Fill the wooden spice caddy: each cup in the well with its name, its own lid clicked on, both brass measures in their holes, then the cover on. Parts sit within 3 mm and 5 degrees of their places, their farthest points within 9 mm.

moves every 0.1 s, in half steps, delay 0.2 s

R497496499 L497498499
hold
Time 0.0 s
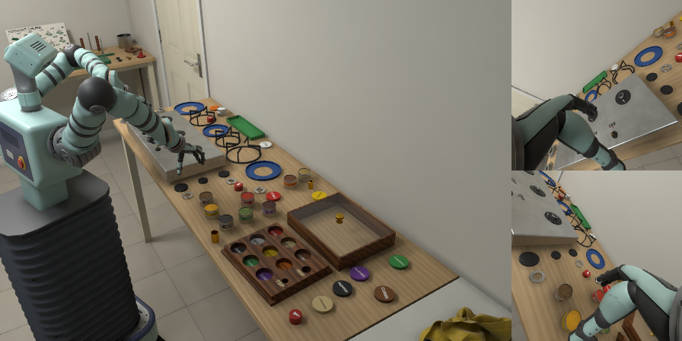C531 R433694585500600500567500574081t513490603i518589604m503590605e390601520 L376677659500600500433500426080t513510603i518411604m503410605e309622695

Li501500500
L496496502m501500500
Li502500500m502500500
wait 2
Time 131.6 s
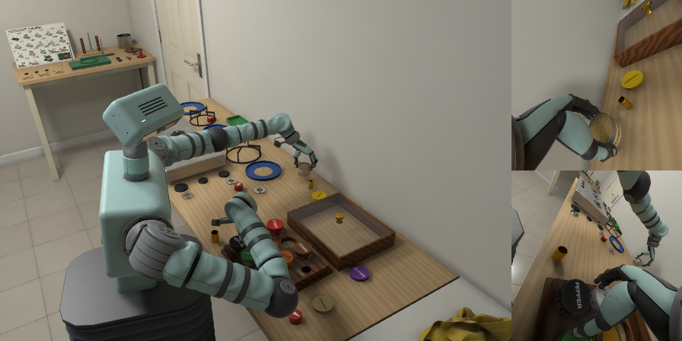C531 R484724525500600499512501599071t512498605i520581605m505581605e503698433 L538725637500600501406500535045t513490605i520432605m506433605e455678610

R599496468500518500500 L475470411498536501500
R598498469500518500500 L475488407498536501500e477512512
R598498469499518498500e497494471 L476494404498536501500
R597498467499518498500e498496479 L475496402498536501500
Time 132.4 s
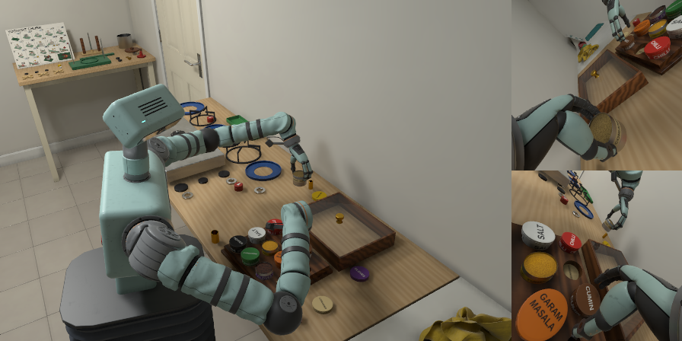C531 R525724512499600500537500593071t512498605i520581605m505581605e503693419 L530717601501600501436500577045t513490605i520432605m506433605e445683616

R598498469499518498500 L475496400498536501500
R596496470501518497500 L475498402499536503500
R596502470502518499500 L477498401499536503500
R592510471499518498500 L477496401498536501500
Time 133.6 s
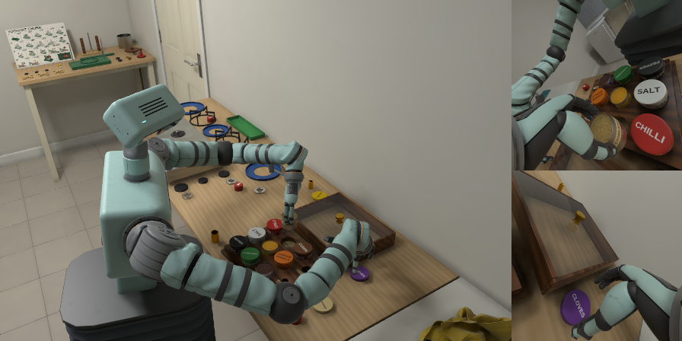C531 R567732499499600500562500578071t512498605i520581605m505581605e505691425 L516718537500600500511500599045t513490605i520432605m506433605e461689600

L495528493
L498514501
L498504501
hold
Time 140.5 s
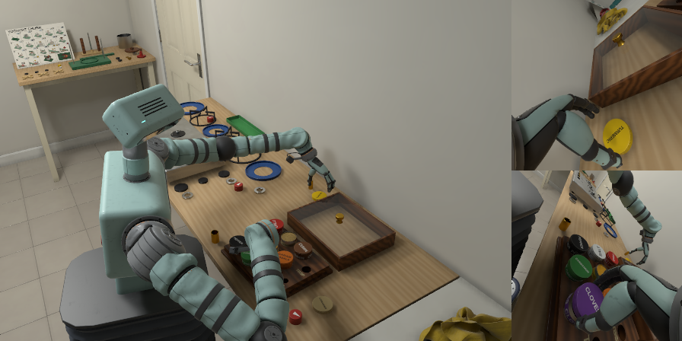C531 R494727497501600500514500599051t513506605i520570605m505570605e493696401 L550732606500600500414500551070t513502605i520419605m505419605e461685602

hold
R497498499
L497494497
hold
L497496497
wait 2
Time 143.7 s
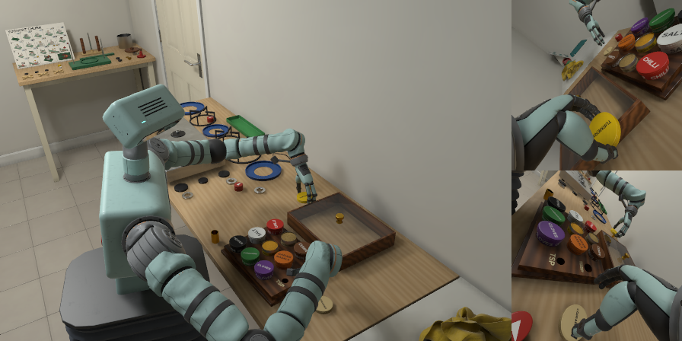C531 R532726472499600501515499599070t512498605i520580605m505581605e488686389 L531723575501600501453499588051t513493605i520429605m505429605e452691608

R502516499 L442498411496532502500
R498504501 L445498412499532503500
L445498412499530503500
L445498412498530501500
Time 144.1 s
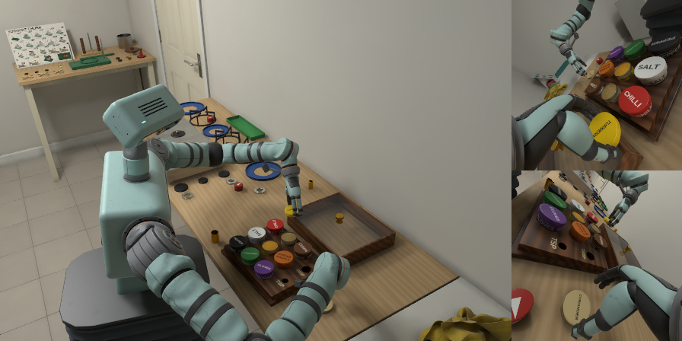C531 R535732470500600500515500599070t512498605i520580605m505581605e488690390 L518723553501600501477500597051t513493605i520429605m505429605e451694607

L445498412498530501500
L445498412498530501500
L448498415498530501500
L457502431498526501500
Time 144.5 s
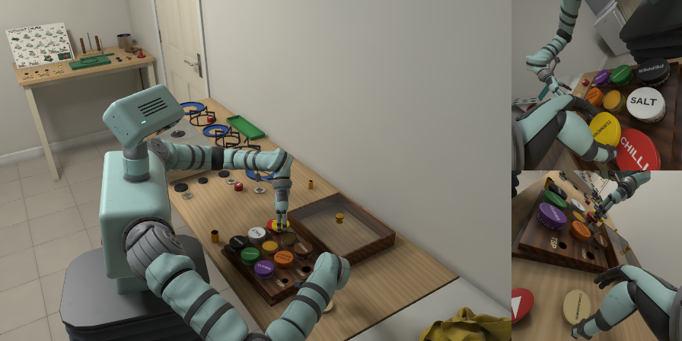C531 R535732470500600500515500599070t512498605i520580605m505581605e488690390 L507724536500600500497500600051t513493605i520429605m505429605e453696603

L467508451500520500500
R496498502 L481508473500510500500
L493508492
L496504502498500501500
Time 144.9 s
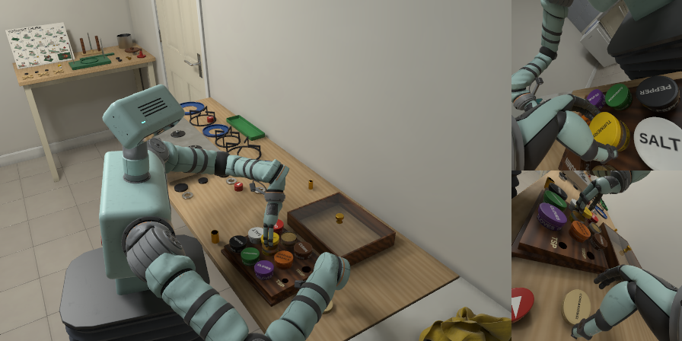C531 R535732470500600500515500599070t512498605i520580605m505581605e488690390 L499725522501600500515500599051t513493605i520429605m505429605e458698597

hold
hold
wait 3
L499498503
hold
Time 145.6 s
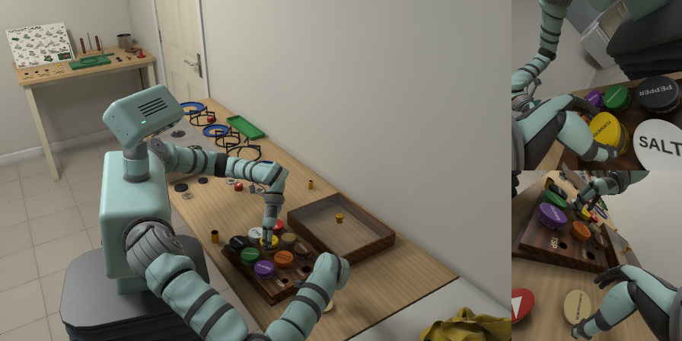C531 R535732470500600500515500599070t512498605i520580605m505581605e488690390 L499726522500600500515500599051t513493605i520429605m505429605e458699597

hold
hold
R498508501 L500502500
R498520501 L501508502
R498530501 L500512500
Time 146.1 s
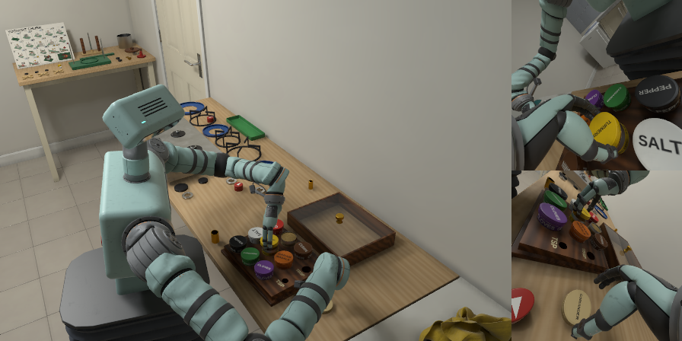C531 R535732470500600500515500599070t512498605i520580605m505581605e488690390 L499726522500600500515500599051t513493605i520429605m505429605e458699597

R499534503t500502500i500498500m500497500 L498512501t501485499i499507500m500507499
R496528502t500508500i500492500m500492500 L498512501t500495500i500502500m500502500
R498520501t500511500i500488500m500488500 L498510501t500501500i500499500m500499500
R498508501t500511500i500489500m500488500 Lt500501500i500499500m500499500
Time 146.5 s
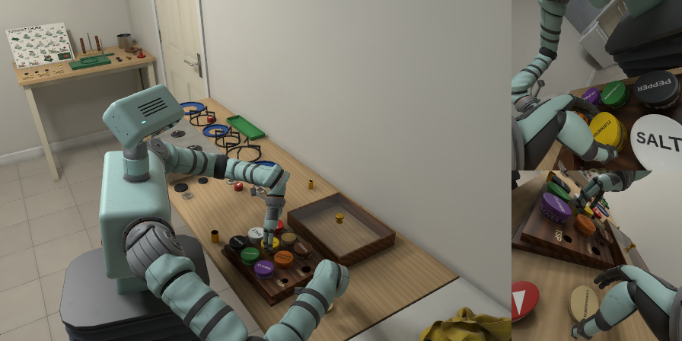C531 R535739470499600500515500599070t512498605i520580605m505580605e487694391 L500729522500600500515500599052t513493605i520429605m505429605e457701596

Rt500509500i500496500m500495500 Lt500502500i500498500m500498500
Rt500503500i499499500m500499500 Lt500502500i500498500m500498500
Rt501511500i499496500m500496499 Lt500505500i500494500m500494500
Rt501518498i499492499m500492498 Lt500506500i500494500m500494500
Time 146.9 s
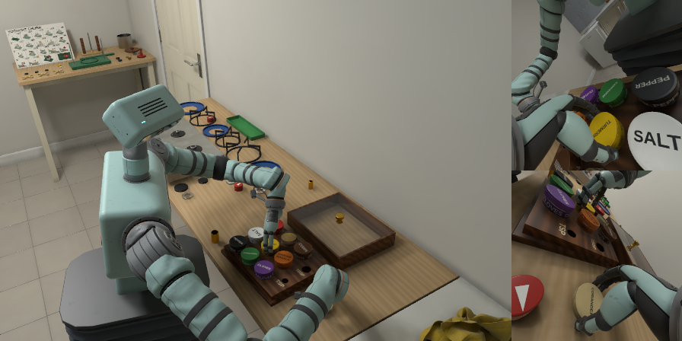C531 R535742470500600500515500599053t512505605i521571605m505571606e486695391 L500731522500600500515500599056t513496605i520427605m505427605e457702596

R498494501t501520498i499490499m500491498 L498494501t500504500
R498478501t501520498i499489499m500490498 L497478503
R497458503 L500460511
R493436514m500490498 L508460540
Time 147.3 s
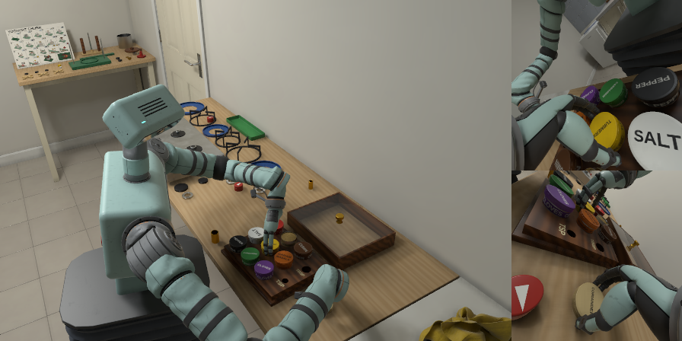C531 R535742470500600500515500599052t513507605i520571605m505571605e486695391 L500730522500600500515500599067t512501605i520421605m505421605e457702596

R489422526 L517470573e484478530
R481432555 L522484592
R474454580 L523494599
R469476593 L524498601
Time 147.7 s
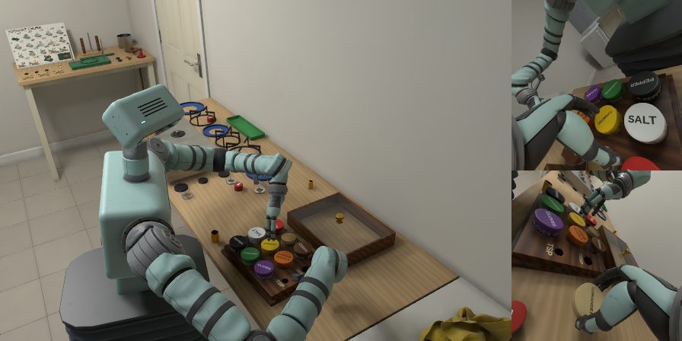C531 R533728474500600500515500599051t513507605i520571605m505570605e489689391 L503723533500600499515501599068t512501605i520421605m505421605e456696601

R467490595e536518567 L525498598
R466496596e532522573 L524498596
R466496596e529516577 L524496596
R467496595e526512580 L525496598
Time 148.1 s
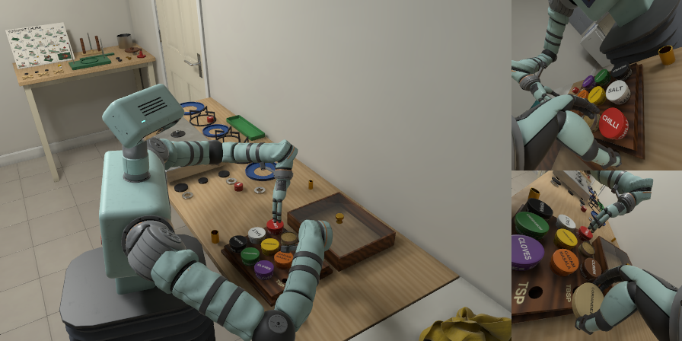C531 R527724495500600500515500599051t513507605i520571605m505570605e497689403 L509723555500600499515501599068t512501605i520421605m505421605e451692608

R467498593e523512583 L523498599
R467498593499498498500e518510586 L524496596
R468498591 L526496595
R474502573502500499500 L525496593
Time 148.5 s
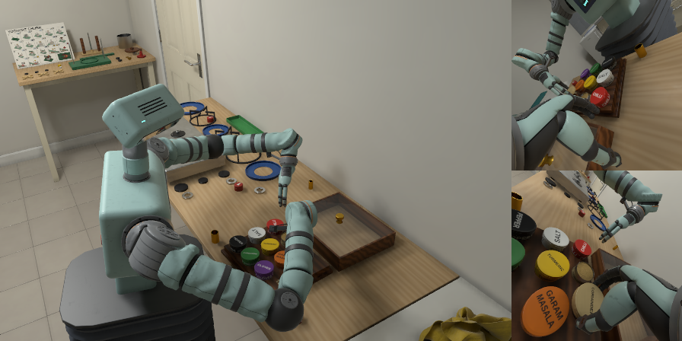C531 R520724517500600499515501599051t513507605i520571605m505570605e503692421 L514723578500600499515501599068t512501605i520421605m505421605e449688611

R481508553 L523498588
R487508527 L518496570504500500500
R495506504 L513496549
R498502496 L507496523
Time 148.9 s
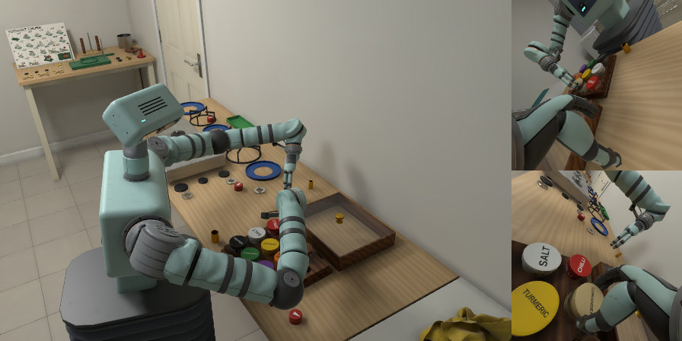C531 R515725532500600499514501599051t513507605i520571605m505570605e505693436 L520723599500600498515502599068t512501605i520421605m505421605e455682609

hold
hold
L497496497
hold
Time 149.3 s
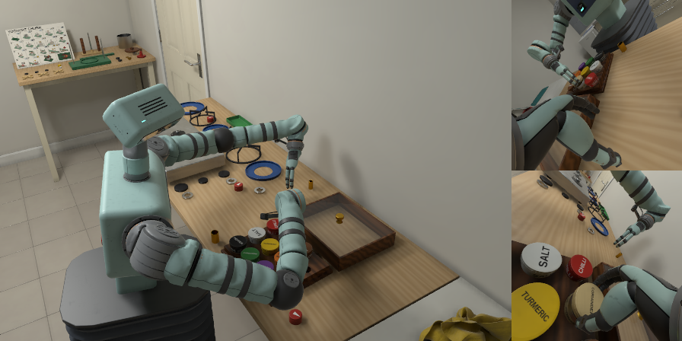C531 R515726532500600500514500599051t513507605i520571605m505570605e505694437 L522723604500600500515500599068t512501605i520421605m505421605e459679606

hold
R500498496 L498496494
R500498494 L497496493
hold
Rt500520497
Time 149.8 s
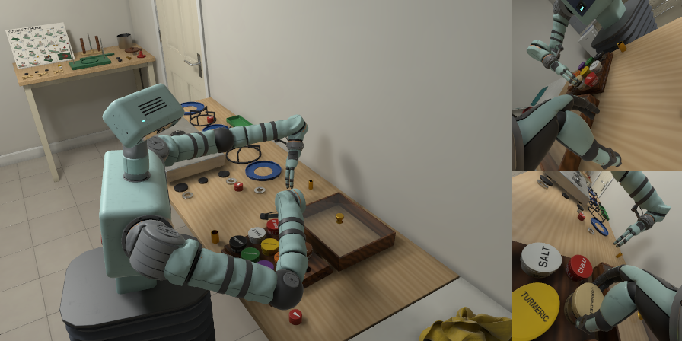C531 R515727532500600500514500599051t513507605i520571605m505570605e505694437 L522723603500600500515500599068t512501605i520421605m505421605e459679606

hold
hold
R500502500 L500496500500490500500
R500508500 L505494502500478500500t500498500i500503500m500503500
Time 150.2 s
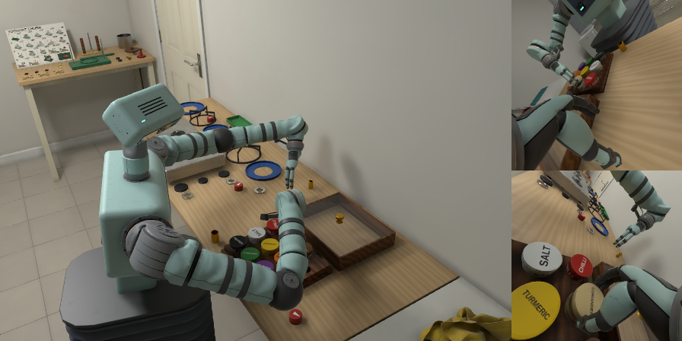C531 R515726532500600500514500599051t512507604i520571605m505570605e505694437 L522723603500600500515500599068t512501605i520421605m505421605e459679606

R499510498 L507496508499472498500t500492500i500509500m500509500
R497510499t501515499i499492500m500493499 L510496509499466498500t500488500i500512500m500512500
R497510499t500505500i500497500m500497500 L513496510500464500500t500489500i500512500m500512500
R499508498t500499500i500501500m500501500 L514496514502464499500t500489500i500510500m500511500
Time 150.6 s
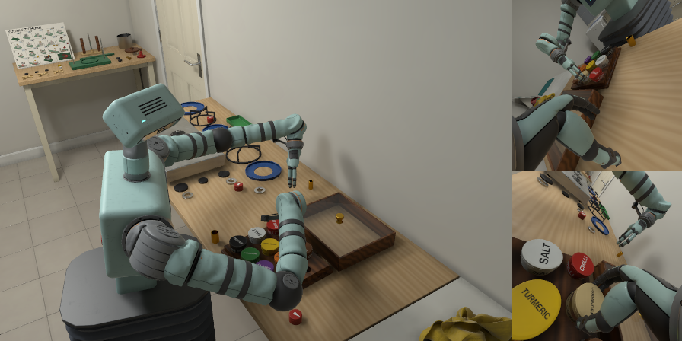C531 R515728532500600500514500599051t512507604i520571605m505570605e504695437 L523723605500600500501500600063t513499605i520424605m505423605e457680607

R499504498t500499500i500501500m500501500 L518496517502464499500t500495500i500505500m500505500
Rt500499500i500502500m500502500 L520496518500464500500t500497500i500504500m500504500
Rt500498500i500503500m500503500 L523496519500464500500t500497500
Rt500495500i500506500m500506500 L525496520499464498500t500498500
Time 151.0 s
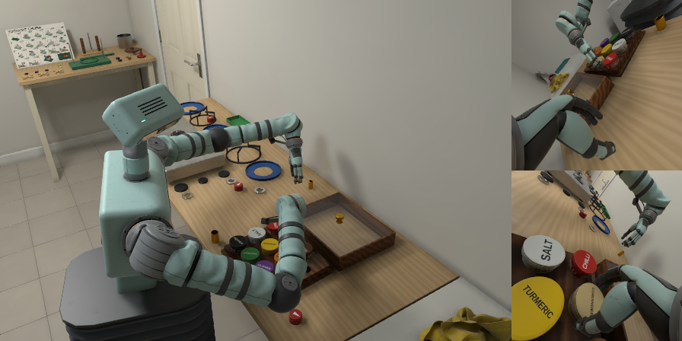C531 R515731532500600500514500599055t512504604i521572605m505572605e504696437 L527723608500600500473500596037t513486605i520436605m505437605e455680609

Rt501494500i500507500m500507500 L526496522501464497500t501491498i500505499m500505499
R497494497t501496500 L526496522502464499500t500498500i500501500m500501500
R497484497 L523496521502464499500i500499500m500499500
R498474496 L523498521502464499500
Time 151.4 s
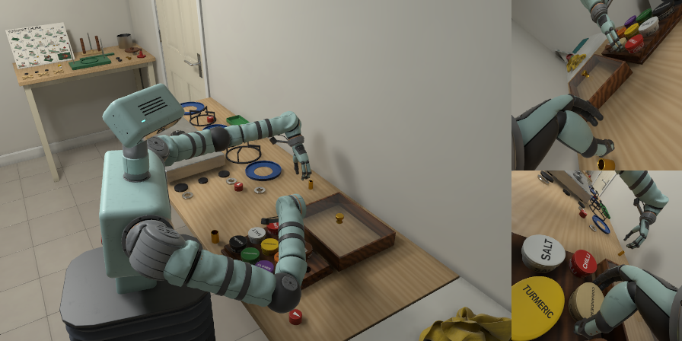C531 R515731532500600500514500599064t512500604i521577605m505577605e504696437 L533723613500600500447500585031t513483604i520439605m505439605e455679609

R498466496i499500500 L523498521500464500500
R498466496500498500500t500504500i499497500m500497500 L522498517499464498500
R498482496500486500500t500509500i500492500m500492500 L519500516501462497500
R497496499501476502500t500513500i500488500m500488500 L514504514502464499500
